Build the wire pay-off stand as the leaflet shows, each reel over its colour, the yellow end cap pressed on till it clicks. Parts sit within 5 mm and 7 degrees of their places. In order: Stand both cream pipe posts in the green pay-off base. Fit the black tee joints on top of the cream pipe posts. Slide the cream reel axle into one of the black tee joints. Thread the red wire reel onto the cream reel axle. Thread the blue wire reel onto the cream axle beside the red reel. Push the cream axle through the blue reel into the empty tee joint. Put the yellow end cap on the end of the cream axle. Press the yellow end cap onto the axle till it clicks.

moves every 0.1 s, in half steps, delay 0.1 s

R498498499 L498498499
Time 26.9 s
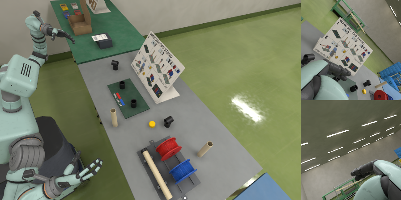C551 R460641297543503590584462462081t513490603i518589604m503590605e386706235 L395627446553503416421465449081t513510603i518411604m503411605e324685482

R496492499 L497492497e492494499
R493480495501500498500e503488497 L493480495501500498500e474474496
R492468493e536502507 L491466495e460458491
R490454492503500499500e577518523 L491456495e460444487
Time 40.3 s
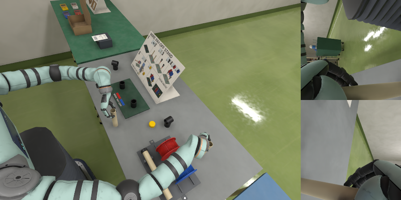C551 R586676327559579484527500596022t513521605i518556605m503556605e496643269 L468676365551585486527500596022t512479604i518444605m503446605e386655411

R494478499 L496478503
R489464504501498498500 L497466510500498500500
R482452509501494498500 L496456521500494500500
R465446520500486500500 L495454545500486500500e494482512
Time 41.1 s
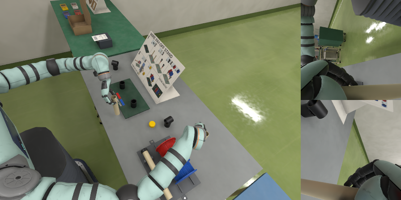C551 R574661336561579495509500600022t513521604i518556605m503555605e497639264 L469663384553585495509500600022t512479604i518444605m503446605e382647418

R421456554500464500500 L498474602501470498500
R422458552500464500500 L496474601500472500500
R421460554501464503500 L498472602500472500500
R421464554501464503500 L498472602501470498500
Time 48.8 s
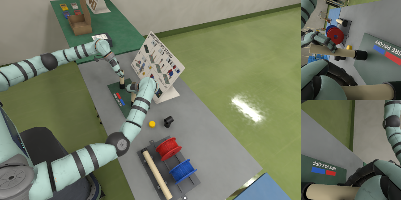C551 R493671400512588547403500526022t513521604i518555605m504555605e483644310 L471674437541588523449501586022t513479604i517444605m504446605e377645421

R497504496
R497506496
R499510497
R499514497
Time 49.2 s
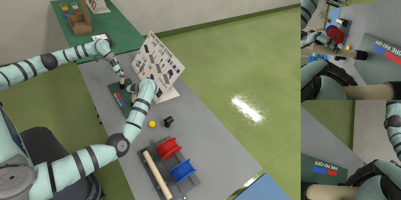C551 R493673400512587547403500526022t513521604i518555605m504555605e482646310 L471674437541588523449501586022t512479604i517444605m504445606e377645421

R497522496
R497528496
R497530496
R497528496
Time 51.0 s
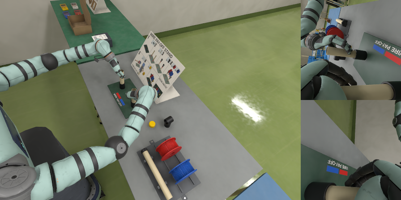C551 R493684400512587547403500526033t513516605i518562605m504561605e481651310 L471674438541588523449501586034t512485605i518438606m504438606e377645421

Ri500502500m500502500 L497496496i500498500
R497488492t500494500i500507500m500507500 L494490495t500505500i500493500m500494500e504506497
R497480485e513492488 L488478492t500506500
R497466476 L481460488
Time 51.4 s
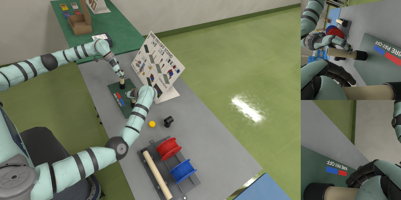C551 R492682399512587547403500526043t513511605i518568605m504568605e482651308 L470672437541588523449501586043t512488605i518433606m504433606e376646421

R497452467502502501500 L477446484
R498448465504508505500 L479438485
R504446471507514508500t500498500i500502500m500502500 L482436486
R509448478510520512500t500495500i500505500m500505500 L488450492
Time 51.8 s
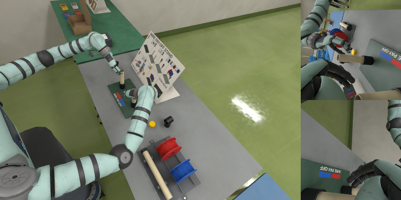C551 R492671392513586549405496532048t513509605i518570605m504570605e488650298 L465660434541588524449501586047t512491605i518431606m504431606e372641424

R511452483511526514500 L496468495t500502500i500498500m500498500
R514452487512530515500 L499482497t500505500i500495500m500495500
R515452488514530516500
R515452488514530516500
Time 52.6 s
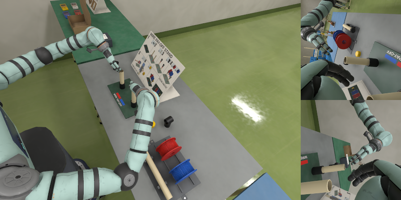C551 R499651387519579558433467566057t513505605i518574605m504574605e493651283 L465656434541588523449501586057t512495605i518426606m504426606e372639425

R514452489515530514500
R514454489513528514500
R514454489512528515500
R514456489514530516500
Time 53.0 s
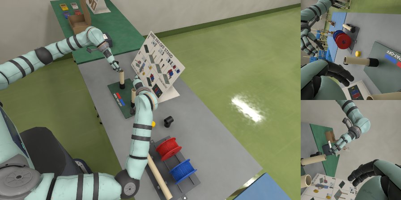C551 R503641385524575561454453575057t513505605i518574605m504574605e494650277 L465656434541588523449501586057t512496605i518426606m504426606e372639425

R515462488515530514500
R515468488513530514500
R515472488512530515500
R515478488514530516500
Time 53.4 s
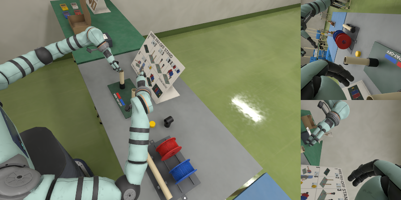C551 R507634383530572563478441578057t513505605i518574605m504574605e494650273 L465656434541588523449501586057t512496605i518426606m504426606e372639425

R515484488515530514500
R517490488513530514500
R520496488512532515500
R518500487512532515500
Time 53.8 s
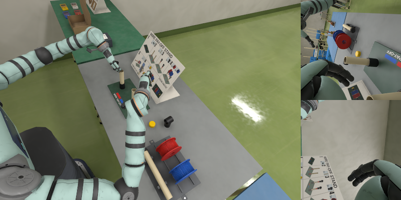C551 R512632380537569563503432573057t513505605i518574605m504574605e492656273 L465656434541588523449501586057t512496605i518426606m504426606e372639425

R518506487512530515500
R517510488512530515500
R516512490513532514500
R513514491513532514500
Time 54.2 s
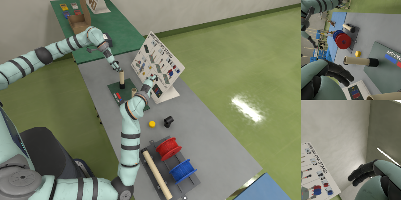C551 R516634378543567560527427562057t513505605i518574605m504574605e488665277 L465656434541588523449501586057t512496605i518426606m504426606e372639425

R511512492513530514500
R509514491512530515500
R508516493512530515500
R510516494513530514500
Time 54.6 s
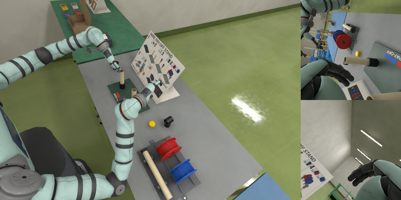C551 R519638376549567556549426546057t513505605i518574605m504574605e480674284 L465656434541588523449501586057t512496605i518426606m504426606e372639425

R510516494513532514500
R508520493512532515500
R511522492512530515500
R511522492512530515500
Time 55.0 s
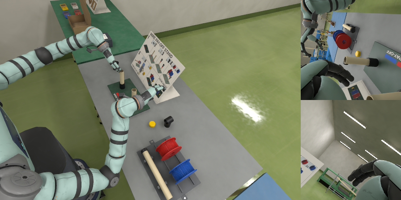C551 R522643374554567551566428524057t513505605i518574605m504574605e472681292 L465656434541588523449501586057t512496605i518426606m504426606e372639425

R510522494512532515500
R511524492511532514500e472506528
R511524492512530513500e490498515
R511526492513530513500e502492510
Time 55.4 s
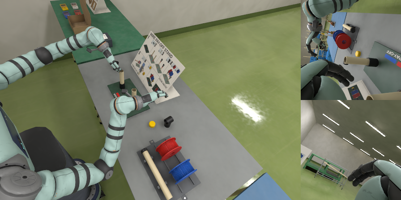C551 R525648373558568545576435500057t513505605i518574605m504574605e466682298 L465656434541588523449501586057t512496605i518426606m504426606e372639425

R513528493512530515500e505490512
R513530491512530515500e504488513
R513532493512530515500e504488513
R513532493512530515500e503486515
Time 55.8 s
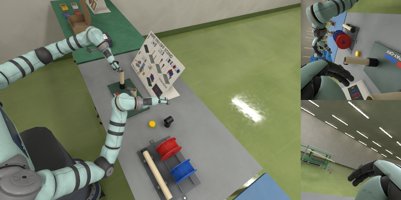C551 R528656371560571538580446476057t513505605i518574605m504574605e467681300 L465656434541588523449501586057t512496605i518426606m504426606e372639425

R512534490512530515500e503486515
R512534490514530516500e499488520
R514534489514530516500e489490526
R514538489512530515500
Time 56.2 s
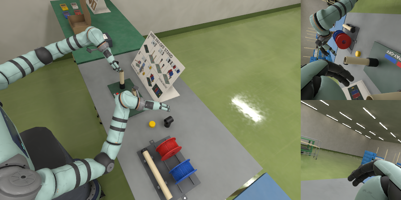C551 R532665369559574532578459452057t513505605i518574605m504574605e466679304 L465656434541588523449501586057t512496605i518426606m504426606e372639425

R513540491512530515500
R513540493512530515500
R513540491513530514500
R513538491512528513500
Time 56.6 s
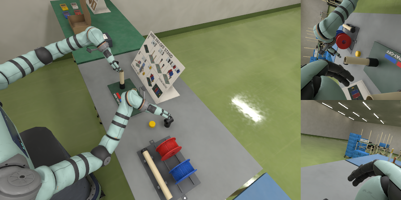C551 R535674367557578526568473431057t513505605i518574605m504574605e461677311 L465656434541588523449501586057t512496605i518426606m504426606e372639425

R512534490510524512500
R506524492507516508500
R503512495504510504500
R502504496503504504500
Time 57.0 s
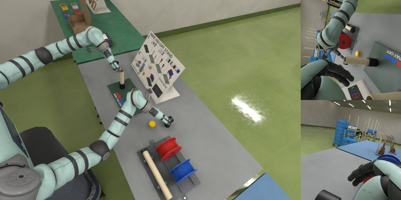C551 R537681366556580523559482421057t513505605i518574605m504574605e460674315 L465656434541588523449501586057t512496605i518426606m504426606e372639425

hold
R499496497500500500500
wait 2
L503494495499500497500
L509490491495500488500
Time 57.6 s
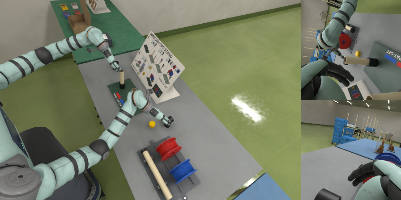C551 R537681366555580523559482421057t513505605i518574605m504574605e460674315 L465656434541588523449501586057t512496605i518426606m504426606e372639425

L517486488490502479500e501512498
L527476487487502469500e498510499
L533464488481496459500e495518497
L536452491473492451500e492524498
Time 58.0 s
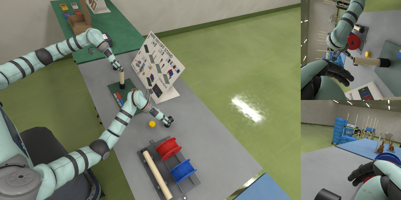C551 R537681366555580523559482421057t513505605i518574605m504574605e460674315 L470652432557581515452518586057t512496605i518426606m504426606e370642424

L535440502468486443500e490528497
L528430521459474439500e486534497
L516424544451464437500e485538495
L502432571445454441500e483540494
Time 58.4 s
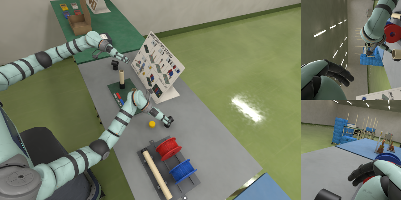C551 R537681366555580523559482421057t513505605i518574605m504574605e460674315 L478637434584553507457560567057t512496605i518426606m504426606e367649424

L484448597439446449500e483540494
L466476620433438459500e482542491
L451510632427434472500e481542488
L438548630423436483500e481542488
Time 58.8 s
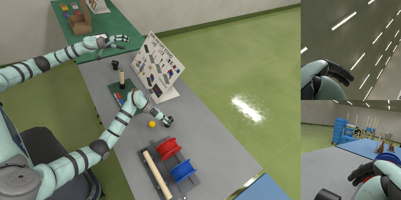C551 R537681366555580523559482421057t513505605i518574605m504574605e460674315 L475629459592531526466593510057t512496605i518426606m504426606e361656423

L430582615424440495500e482540486
L429610592424446508500e482538486
L429622565427454515500e484532487
L434624536434462520500e486528488
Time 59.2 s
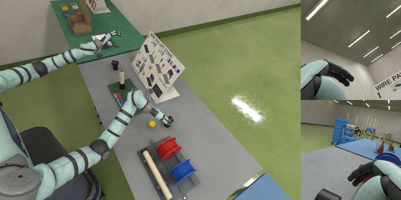C551 R537681366555580523559482421057t513505605i518574605m504574605e460674315 L460650483576551539475579445057t512496605i518426606m504426606e355664421

L442612513440472521500e489522490
L450598497449482521500e490518493
L461576489461488519500
L471552486472492515500
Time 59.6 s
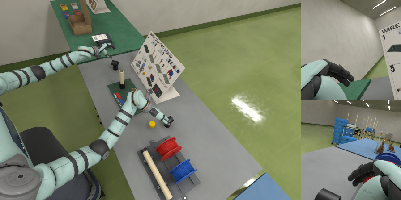C551 R537681366555580523559482421057t513505605i518574605m504574605e460674315 L447675486560576524478545414057t512496605i518426606m504426606e352668419

L483528489482496509500
L492508494
L497498496499500502500
hold
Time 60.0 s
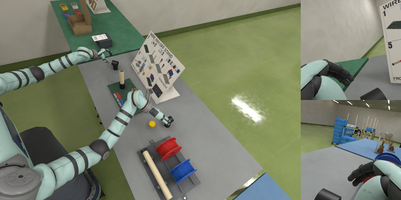C551 R537681366555580523559482421057t513505605i518574605m504574605e460674315 L444681485555582517478534409057t512496605i518426606m504426606e351669419

hold
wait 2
L500494496
L502492496
hold
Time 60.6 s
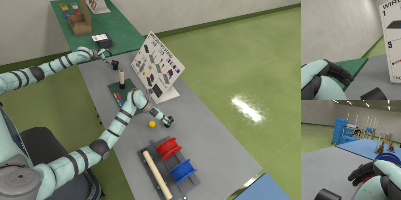C551 R537681366555580523559482421057t513505605i518574605m504574605e460674315 L444681485555582517478534409057t512496605i518426606m504426606e351669419

hold
R504504500 L505504498
R513514502 L511514501
R521526506 L519528503
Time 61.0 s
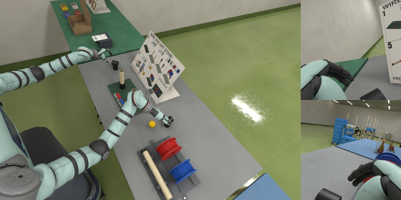C551 R538682367555580523559482421057t513505605i518574605m504574605e461673315 L445682485555582517478534409057t512496605i518426606m504426606e353669419

R527536509 L527538505
R525536508 L527534505
R521528508t500502500i500497500m500497500 L521526502t500497500i500502500m500503500
R512516504t500504500i500495500m500495500 L513516500t500495500i500504500m500505500
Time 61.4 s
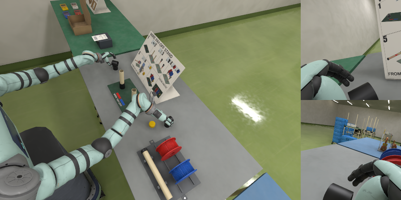C551 R544690369555580523558482421057t513505605i518574605m504574605e464668316 L451690487555582517478534409057t512496605i518426606m504426606e359670417

R505506498t500504500i500495500m500495500 L505506498
Rt500504500i500495500m500495500 Lt500495500i500504500m500505500
Rt500504500 Lt500496500i500504500
Rt500504500i500495500m500495500 L499496497i500502500m500502499
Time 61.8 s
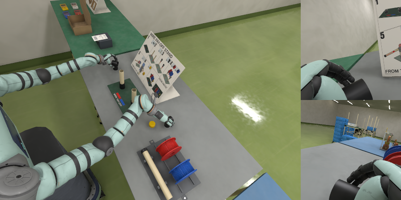C551 R545692370555580523559482421047t513509605i518568605m504568605e464668317 L452692487555582517478534409047t512490605i518431606m504432606e360670417

Rt500504500i500495500m500495500 Lt500499500i500502500m500503500
Rt500504500i500495500m500495500 Lt500496500i500505500m500506500
Rt500504500i500495500m500495500 L499496497m500505500
Rt500504500i500495500m500495500 Lt500496500i500505500m500506500
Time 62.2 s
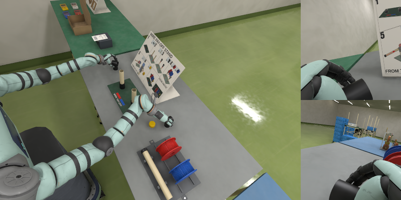C551 R545692370555580523559482421036t513513605i518562605m504563605e464668317 L452692487555582517478534409039t512487605i518435606m504437606e360670417

Rt500501500i500495500m500495500 Lt500496500i500506500m500506500
Rt500502500i500499500m500499500 Lt500501500i500506500m500501500
Rt500508499i500496499m500499499 Lt500499499i500502499m500501499
Rt500514497i500494498m500498498 Lt501492499i500503499m500502499
